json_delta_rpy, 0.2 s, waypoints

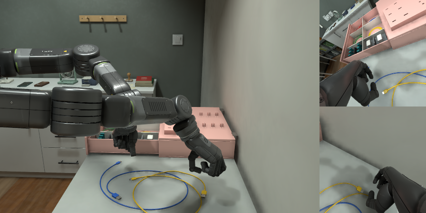R 680 -149 877, -7 3 -100, 89 -46 -7, 11, tips 17 28 106, 17 66 108, 6 43 74, -10 40 66, -22 39 60. L 481 28 872, 2 -20 -98, 10 -98 20, 3, tips 18 -33 105, 19 -59 106, 6 -44 73, -10 -40 65, -21 -40 58. Base. Camera 396 -820 1324, 20 93 -31, 98 -21 0

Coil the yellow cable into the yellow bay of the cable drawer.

{"right": {"position": {"x": 0.8, "y": 2.8, "z": -23.0}, "rotation": {"roll": -1.7, "pitch": -3.2, "yaw": 0.1}, "thumb": {"thumb_x": -0.4, "thumb_y": 0.1, "thumb_z": 0.2}, "index": {"index_x": 0.1, "index_y": -0.9, "index_z": 0.2}, "middle": {"middle_x": 0.0, "middle_y": -0.1, "middle_z": -0.4}, "little": {"little_x": 0.7, "little_y": -0.1, "little_z": 1.5}}, "left": {"position": {"x": -0.4, "y": 0.1, "z": -7.8}, "rotation": {"roll": -0.2, "pitch": 0.5, "yaw": -0.4}, "grip": 0.02, "thumb": {"thumb_x": -0.3, "thumb_y": 0.3, "thumb_z": 0.8}, "index": {"index_x": -0.2, "index_y": -0.1, "index_z": 0.5}, "middle": {"middle_x": -0.1, "middle_y": -0.1, "middle_z": 0.2}, "ring": {"ring_x": -0.1, "ring_y": -0.2, "ring_z": 0.0}, "little": {"little_x": 0.1, "little_y": 0.5, "little_z": 1.2}}, "base": {"forward": 0.1, "left": -0.5, "turn_left": 0.0}}
